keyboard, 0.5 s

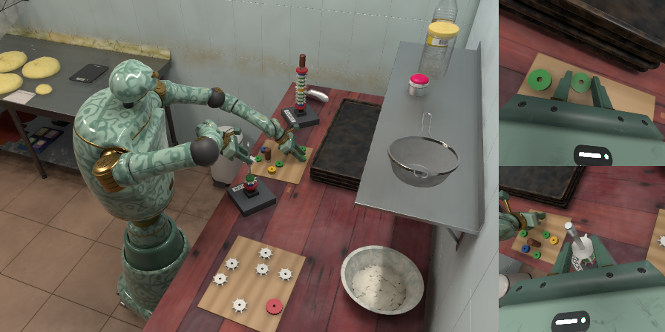R -48 1083 1280, 71 70 8, 12 -1 -99, 37. L 196 1292 1525, 69 71 -14, -21 0 -98, 36. Base. Camera 2120, -3 66 75, 100 4 0

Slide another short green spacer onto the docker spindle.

R> f74 x4 L> x6
